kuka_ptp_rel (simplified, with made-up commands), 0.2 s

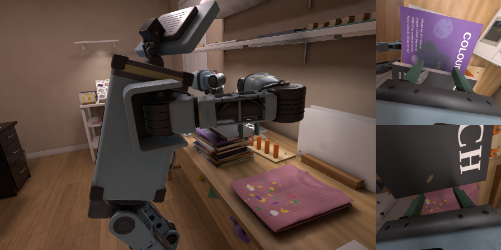R joints 110 21 -89 102 91 -94 -11, 442 -57 190, 1 -6 -100, 100 4 0, 70. L joints 110 51 -89 117 90 -94 -21, 429 233 191, 0 5 -100, 100 4 1, 71. Torso joints 466. Base. Camera -58 -809 535, 27 91 -31, 95 -31 -7

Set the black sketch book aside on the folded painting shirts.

R: PTP_REL {A1 -0.32, A2 7.38, A3 0.00, A4 3.59, A5 -0.31, A6 0.31, A7 -4.10}
L: PTP_REL {A1 0.09, A2 -7.16, A3 -0.44, A4 -2.19, A5 -0.04, A6 0.54, A7 5.35}
L: GRIP(70.5)
SET_torso({t1 -1.7})
